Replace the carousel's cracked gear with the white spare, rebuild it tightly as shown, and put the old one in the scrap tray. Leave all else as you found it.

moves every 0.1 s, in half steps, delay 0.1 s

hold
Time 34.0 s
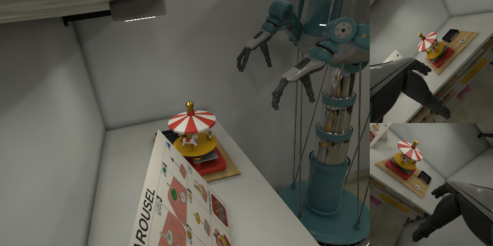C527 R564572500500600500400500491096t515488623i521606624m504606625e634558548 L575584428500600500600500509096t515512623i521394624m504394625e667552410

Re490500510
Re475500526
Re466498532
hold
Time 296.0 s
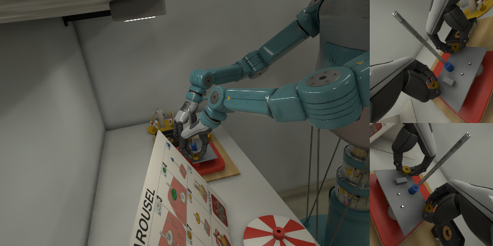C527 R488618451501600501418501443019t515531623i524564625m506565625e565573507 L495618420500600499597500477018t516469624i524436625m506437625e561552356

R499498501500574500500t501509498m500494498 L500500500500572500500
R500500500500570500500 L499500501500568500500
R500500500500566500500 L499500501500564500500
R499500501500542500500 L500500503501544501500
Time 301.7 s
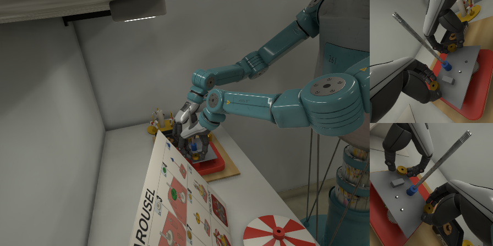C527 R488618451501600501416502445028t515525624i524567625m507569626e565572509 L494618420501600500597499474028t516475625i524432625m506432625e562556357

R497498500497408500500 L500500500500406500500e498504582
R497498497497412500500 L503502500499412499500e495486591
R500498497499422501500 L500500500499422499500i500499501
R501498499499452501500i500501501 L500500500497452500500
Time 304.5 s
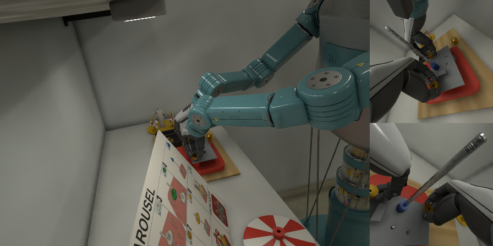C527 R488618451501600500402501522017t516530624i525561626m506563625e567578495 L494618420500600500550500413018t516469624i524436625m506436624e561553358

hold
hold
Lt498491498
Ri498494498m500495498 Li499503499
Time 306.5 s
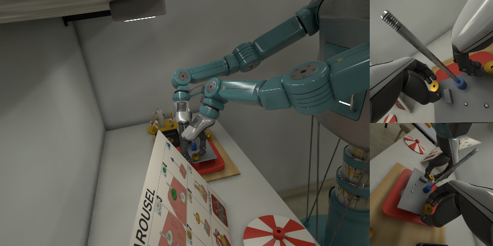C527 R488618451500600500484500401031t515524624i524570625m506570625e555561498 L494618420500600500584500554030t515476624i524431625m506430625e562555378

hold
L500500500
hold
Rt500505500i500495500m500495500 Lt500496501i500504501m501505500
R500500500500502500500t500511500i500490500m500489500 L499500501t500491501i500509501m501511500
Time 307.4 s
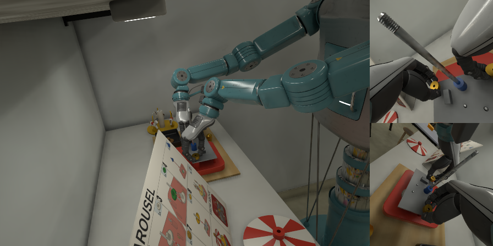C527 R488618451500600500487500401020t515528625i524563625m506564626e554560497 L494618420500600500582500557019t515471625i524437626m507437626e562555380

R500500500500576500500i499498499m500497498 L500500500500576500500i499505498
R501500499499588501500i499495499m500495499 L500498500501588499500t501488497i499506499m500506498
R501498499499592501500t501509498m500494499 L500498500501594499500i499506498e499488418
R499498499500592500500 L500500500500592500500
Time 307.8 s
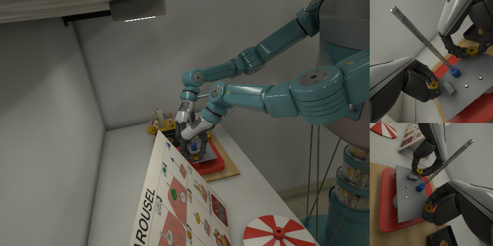C527 R488618451500600501437501422019t515530624i523564625m507564625e561568508 L494618420500600500600500505018t516469624i524437625m506437625e561554365

R499498499500586500500 L500500500501586499500m500505498e498478453
R500500500499582501500t501510497 L500500500501580499500
R500500500499578501500 L500500500501576499500
R500498500500572500500 L500498500500572500500
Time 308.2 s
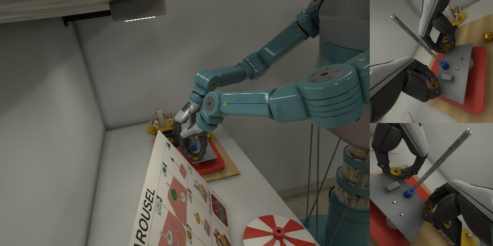C527 R488618451500600500404500473018t515530624i523563625m507563625e566574507 L494618420501600499584499446017t516469624i524437625m506437625e560551355

R500500500501568499500 L500498500501568501500
R499500501500562500500 L499500501501560501500t499489497
R500498500500538500500 L500498503500538500500
R500498500501514499500
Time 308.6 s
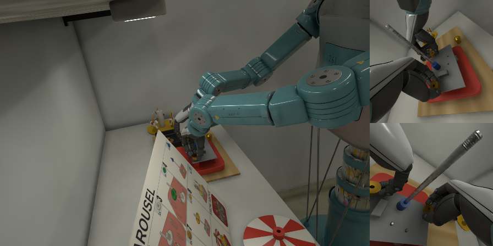C527 R488618451500600500402500519019t515530624i523563625m507563625e566577498 L494618420500600500552500415018t516470624i524437625m506438625e561552357

hold
hold
Rt501507498i500497499m499497498 Lt499492498i499504500m500503499
R499500501500494500500t500502500i500499500m500499500 L500498500500494500500t500498500i500501500m500501500
R499500501500472500500t500499500i500501500m500501500 L500500500500472500500t500501500i500499500m500499500
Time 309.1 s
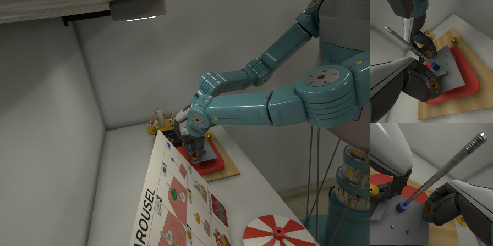C527 R488618451500600500402500521019t515530624i524563625m507564625e566577496 L494618420500600500550499413018t516470625i524437625m506438625e560553359

R500500500500446500500t500499500i500502500m501502500 L501500499500446500500t500501500m500499500
R501500501500432500500t500499500i500503500m500503500 L503502500500434500500t501501500i500498500m500498500e503498477
R501500501500428500500t499498500i500503500m500503500 L501502501500428500500t501502500i500497500m500497500
R500500500499422499500t500497499i500504500m500504500 L500500500500422500500t501505500i500495500m500494500
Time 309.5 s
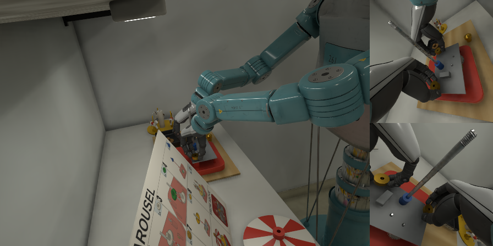C527 R488618451500600501401500489023t515527624i524565625m507565625e566576503 L494618420500600499575499433022t515472625i524435625m506436626e561551355

R499500501499418499500t500498500 L497498500501418501500t500504500i500496500
R500500503499412499500t500498500 L499500501501412501500
R501502501499408499500i500501500m500501500 L500502500500408500500m500499500
R499500501499408499500i500501500 L500500500500408500500t499500500
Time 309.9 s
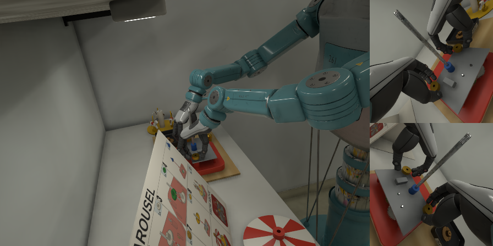C527 R488618451500600501424501435029t515525624i524568625m507569625e564571509 L494618420500600500599500487031t516476625i524431625m506430626e561554359

R499500501499412499500 L500500500499410501500e502502589
R499498499499416501500 L500500500497414500500
R500498497499442501500 L500500500499442499500
L503502500499476499500
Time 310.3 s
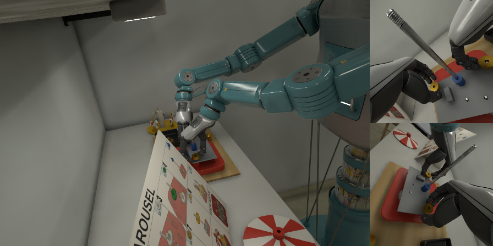C527 R488618451500600501478501402030t515524624i524569625m507570625e556562500 L494617420499600500587500549031t515476625i524430625m506430626e562555377

hold
R501500501
R501500501500500500500 L501502501500500500500
hold
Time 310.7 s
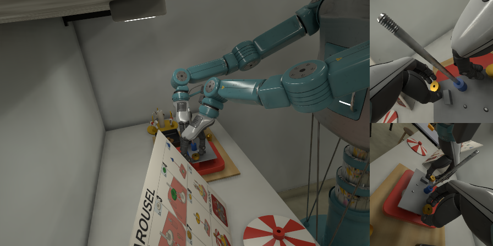C527 R488618451500600500489500401030t515524624i524569625m507570625e554560497 L494618420500600500581500558031t515476625i524430625m506430626e562555381

Rt500501500m500498500 Lt500496500i500502500m500502500
Rt500507500i500494500m500493500 Lt500491500i500508500m500508500
Rt500511500i500489500m500488500 Lt500488500i500512500m500513500
Rt500511500i500489500 L500500500500502500500t500496499i499502499m500502499
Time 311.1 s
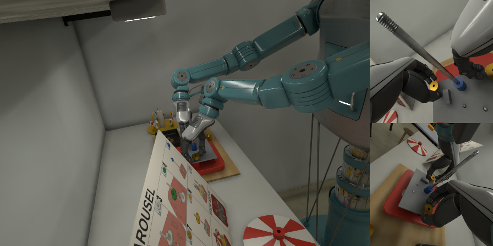C527 R488618451500600500489500401027t515526624i524568625m507567625e554560497 L494618421500600500581500558025t515473625i524433626m506432626e562555381

R499502501500504500500t501500500i500501500m499499500 L500500500500504500500t501493497i499501498m500500498
R500502503501530499500t501505498i499502499m499498498 L500502500500530500500t501488496i499503498m500502497
R500504503501564499500t501510497i499500499m499496497 L500500500500564500500t501488496i499505499m500504498
R501502499500584500500t501511497i499496499m500494497e545552560 L499498499500584500500e492494405
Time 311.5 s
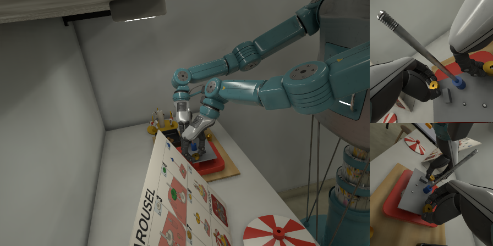C527 R488618451500600500485500401020t515528625i524563626m507563626e556562499 L494618421500600500583500555019t515470624i524435625m506435625e562556378

R500500500499592501500e546552542 L499498499500592500500i499505499m500504499
R500500500499596501500t500511497i499495499m500492497 L499498499501596499500
R500500500499594501500 L500498500501594499500
R500500500500586500500 L500500500501588499500e497476460
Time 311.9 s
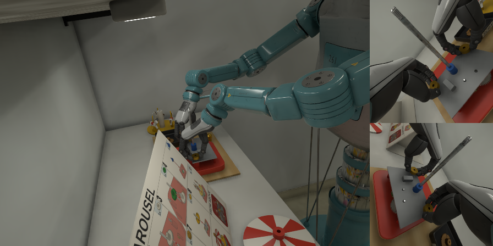C527 R488618451501600501431501427018t515530624i524564625m507564626e564572508 L494618421500600499600500498018t516469624i524436625m506436625e561554360

R499500501500582500500 L499500501501582499500
R499500501501576501500 L499498501500574500500
R499500501501570501500 L499498501501568501500
R499500501500566500500t501508498i500497499m499493498 L499500501501566501500
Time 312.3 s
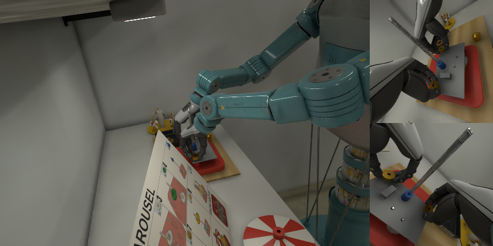C527 R488618451501600500401501488018t515530624i523563625m507564625e567577503 L494618420501600499576499435018t516469624i524436625m506436625e560551355

R499500501500548500500t501507498m499494498 L499498501501548501500
R500500503501522501500 L500498503500524500500t499490498
hold
hold
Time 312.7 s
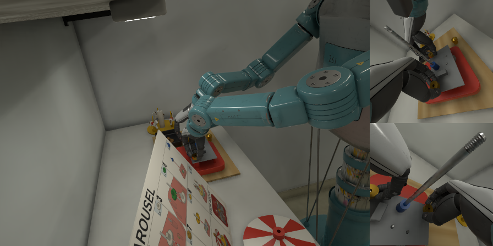C527 R488618451500600500402500522019t515529624i524563625m506563626e567579495 L494618420500600500550500413018t516469624i524436625m506436625e561553358

Rt500508498 L500498503500498500500t499490497i499504499
R500500500500492500500t500504499i500499500m500498499 L499498501500494500500t500495499i500502500m500501500
R500500500500470500500t500499500i500501500m500501500 L500500500500472500500t501500500i500499500m500499500
R499500501500446500500 L501500501499446499500t500501500i500499500
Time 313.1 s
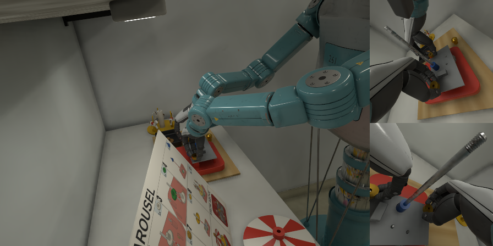C527 R488618451500600500402500520019t515529624i524563625m506563626e567579495 L494618420500600500551500414019t515470625i524437625m506436625e561553358

R499500501500432500500t500498500i500502500m500502500 L501500501499434499500t501502500i500498500m500498500e507506482
R500500500499424499500t499498500i500502500m500503500 L501502501500426500500t501502500i500498500m500498500e513530496
R501500499499414499500t499496500i500504500m500504500 L500500500501414501500t501503500i500496500m500496500
R500500500499408499500m500504500 L499498499500408503500t500504500i500496500m500496500
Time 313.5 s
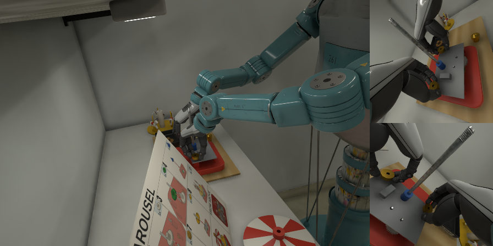C527 R488618451500600501403501475023t516527624i524566625m506566626e567576505 L494618421501600500583499444023t516472625i524434625m506434625e562554355

R500498500497406500500t500498500m500504500 L497498500499406501500
R500498500497406500500i500501500m500502500 L500502500500404500500m500499500
R497498500499408499500i500501500 L500500500500406500500
R497498497500412500500 L503502500499412499500e497490589
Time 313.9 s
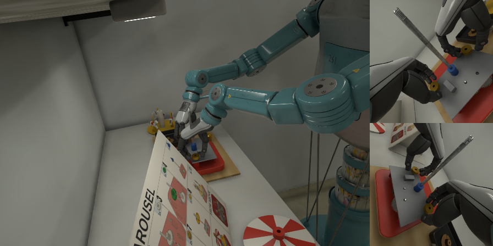C527 R489618451501600501433501426030t515524624i524568625m506570626e562569508 L494618421500600501600500500031t516476625i524431625m506430625e562558364

R499498499499422501500 L501502499497422500500e497476589
R501498499497452500500 L501500499497452500500
hold
R500500500
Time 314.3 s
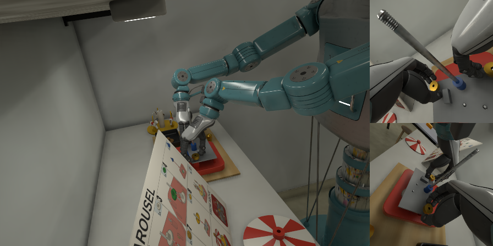C527 R488618451500600500488500401031t515524624i524569625m506570626e554561497 L494618421500600501582500558031t516476625i524430625m506430625e562556380

L500500500
hold
Rt500503500i500497500m500496500 Lt500495500i500504500m500503500
Rt500509500i500492500m500490500 Lt500490500i500509500m500509500
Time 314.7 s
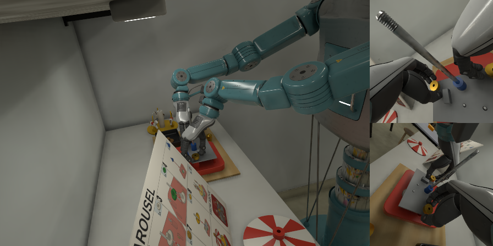C527 R488618451500600500489500401031t515524624i524569625m506570626e554560496 L494618421500600500581500558031t516476625i524430625m506430625e562556381

Rt500512500i500489500m500488500 L497498500t499488500i500512500m500512500
Rt500503500i500499500m500498499 L497500500500502500500t499495500i500503500m500507500
R500502500500510500500t500505498i499500499m500499498 L500500500500510500500t500496498i499502499m500500499
R499502501501540501500t501510496i499499498m500497497 L500502500500540500500t501490496i499503498m500501498
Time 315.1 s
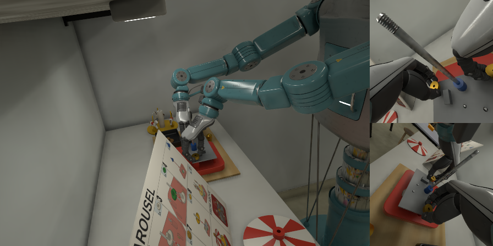C527 R488618451500600500489500401019t515529625i524563626m506563627e554560496 L494618421500600500582500558019t515471626i525438626m506438626e562555381

R500502500501570501500i499497499 L500500500500570500500t501489496i499505498m500503498
R500500500500586500500t501511497i499495499m500494498 L500500500500586500500t501489497e495496408
R500500500497592500500 L500500500500592500500t501489497m500504498
R500500500497594500500 L500498500501594499500t501488497i499506499m500505498
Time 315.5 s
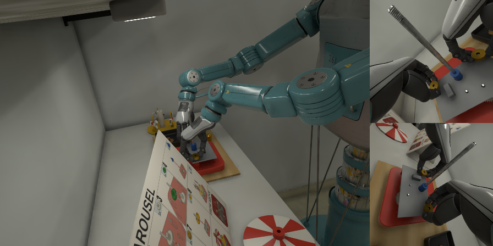C527 R488618451500600502448502414018t515531624i524564625m506564625e561567507 L494618421500600500598500519018t515470624i524437625m506437625e561556367

R500500500499590501500 L500500500501590499500t501487496i499506498e499480446
R500500500500584500500 L500500500501584499500
R500500500500580500500 L500500500501580499500
R499500499500576500500 L499500501501574501500t501488497
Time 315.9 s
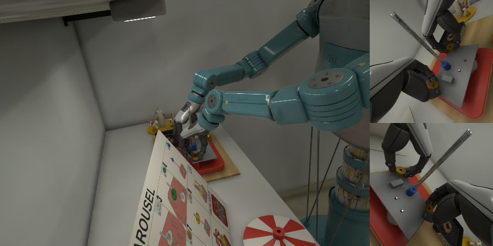C527 R488618451500600500407501463018t515531624i524563625m506564625e565574508 L494618420501600499589499455017t516469624i524437625m506437625e561553355

R499500501500572500500 L499498501501570501500
R499500501500566500500 L499498501500566500500
R499500501501542501500 L499498501500542500500
L500498503501516501500
